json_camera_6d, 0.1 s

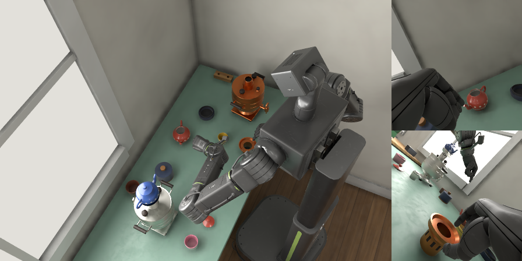R 311 47 1918, -44 57 69, -87 -9 -48, 21, tips 13 16 104, 12 63 105, 6 37 62, -8 34 56, -18 33 51. L 26 47 1791, 4 2 100, 87 49 -5, 0, tips 17 -37 68, 14 -40 105, 5 -37 62, -8 -34 56, -19 -33 50. Base. Camera 1748, -9 -53 -84
{"right": {"position": [0.311, 0.047, 1.918], "rotation": [0.208, 0.814, -0.542, -0.875, -0.093, -0.476], "gripper": 0.021, "thumb": [0.013, 0.016, 0.104], "index": [0.012, 0.063, 0.105], "middle": [0.006, 0.037, 0.062], "ring": [-0.008, 0.034, 0.056], "little": [-0.018, 0.033, 0.051]}, "left": {"position": [0.026, 0.047, 1.791], "rotation": [0.488, -0.873, -0.007, 0.872, 0.488, -0.045], "gripper": 0.000, "thumb": [0.017, -0.037, 0.068], "index": [0.014, -0.040, 0.105], "middle": [0.005, -0.037, 0.062], "ring": [-0.008, -0.034, 0.056], "little": [-0.019, -0.033, 0.050]}, "base": [0.000, 0.000, 0.000]}

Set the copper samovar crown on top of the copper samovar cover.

{"right": {"position": [0.299, 0.061, 1.935], "rotation": [0.208, 0.814, -0.542, -0.875, -0.092, -0.476], "gripper": 0.021, "thumb": [0.013, 0.016, 0.104], "index": [0.012, 0.063, 0.105], "middle": [0.005, 0.037, 0.062], "ring": [-0.008, 0.034, 0.056], "little": [-0.018, 0.033, 0.051]}, "left": {"position": [0.026, 0.047, 1.791], "rotation": [0.488, -0.873, -0.008, 0.872, 0.488, -0.045], "gripper": 0.000, "thumb": [0.017, -0.037, 0.067], "index": [0.014, -0.040, 0.105], "middle": [0.005, -0.037, 0.062], "ring": [-0.008, -0.034, 0.056], "little": [-0.019, -0.033, 0.051]}, "base": [0.000, 0.000, 0.000]}
